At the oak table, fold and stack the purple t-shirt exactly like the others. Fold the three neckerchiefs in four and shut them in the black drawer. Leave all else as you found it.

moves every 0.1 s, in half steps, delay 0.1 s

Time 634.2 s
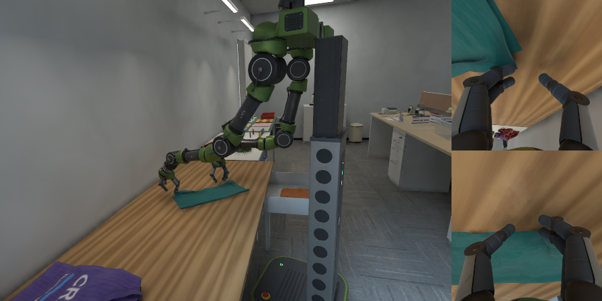C515 R485643621499600502587500548038t500472645i512527647m488527647e584581603 L414643591502595531400500508038t500529645i512473647m488473646e502567529

R494454501 L500452504
L502472501
hold
hold
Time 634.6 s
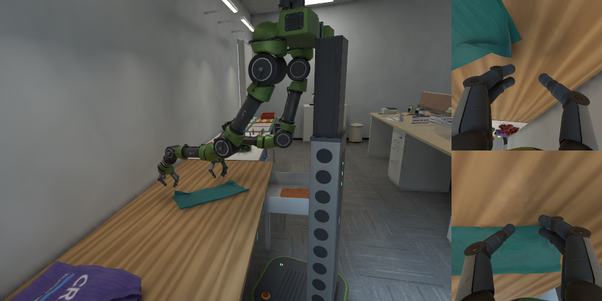C515 R484638621499600502588500548038t500472645i512527647m488527647e583580604 L414637592502595531400499508038t500529645i512473647m488473646e503567529

R501498498
hold
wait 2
R493496493498500499500t500491500i500509500m500509500 L523490486496496500500
R483492485497502498500t500483500i500517500m500517500 L543482473492492502500
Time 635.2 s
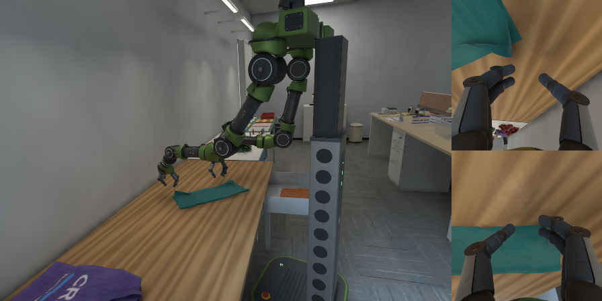C515 R484638621499600502588500548039t500472645i512527647m488527647e583580604 L414637592502595531400500508038t500529645i512473647m488473646e504568529

R477490481497502498500t500478500i500522500m500522500 L561476463489488503500
R476488478495504497500 L568476460488486504500
R477490476495504497500 L569478461487486502500
R477490476495504497500 L568480462487486502500
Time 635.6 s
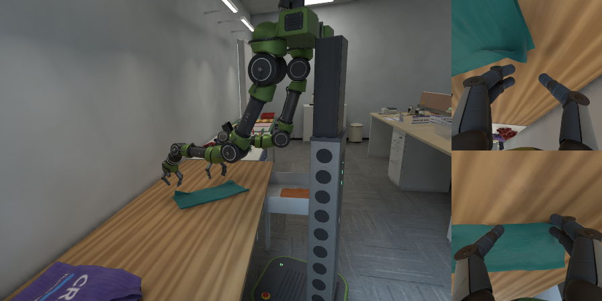C515 R480636618501600499588500547082t500450645i512549647m488549647e578579604 L423633586498597525400498501038t500529645i512473647m488473646e515575523

R479494477495504497500 L567482464487486502500
R479494477 L568486467487486502500
R480496476497504498500 L568490470486486503500
R481498474497504498500 L570492471487486502500
